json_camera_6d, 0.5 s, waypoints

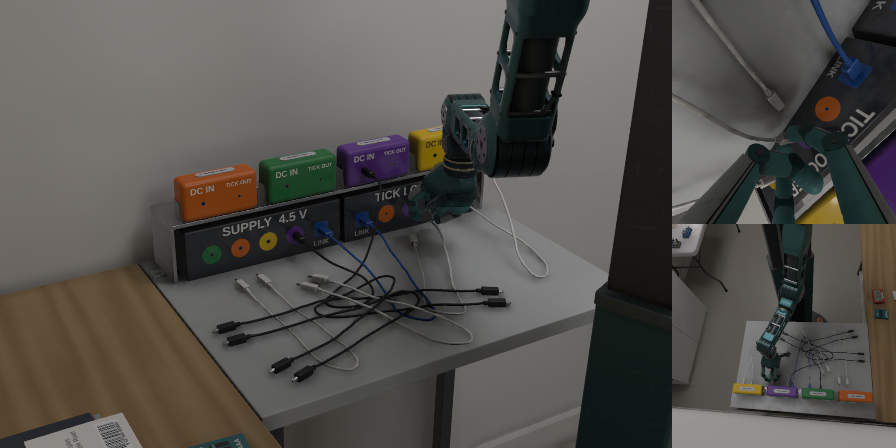R 163 -13 1674, -32 45 83, -37 -87 33, 20, tips 0 29 106, 10 6 151, -12 7 153. Base. Camera 1563, 0 -90 -43
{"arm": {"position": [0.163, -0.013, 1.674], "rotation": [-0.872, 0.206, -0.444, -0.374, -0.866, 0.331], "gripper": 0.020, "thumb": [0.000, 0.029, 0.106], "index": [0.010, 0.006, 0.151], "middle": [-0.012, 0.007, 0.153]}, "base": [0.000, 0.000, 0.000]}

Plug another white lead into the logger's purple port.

{"arm": {"position": [0.159, -0.017, 1.679], "rotation": [-0.907, 0.178, -0.383, -0.322, -0.878, 0.355], "gripper": 0.005, "thumb": [0.000, 0.029, 0.106], "index": [-0.008, -0.004, 0.138], "middle": [0.004, -0.002, 0.142]}, "base": [0.000, 0.000, 0.000]}
